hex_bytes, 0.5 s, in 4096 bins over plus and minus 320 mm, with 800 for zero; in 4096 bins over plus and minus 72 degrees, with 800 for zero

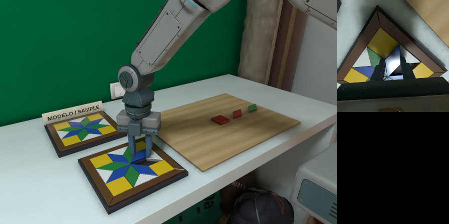R -78 388 566, 0 100 0, 98 0 -18, 34. Base. Camera 418, 0 42 91, 100 0 0

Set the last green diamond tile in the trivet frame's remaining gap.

7FF7FE7D87FF8007F28DA800800800
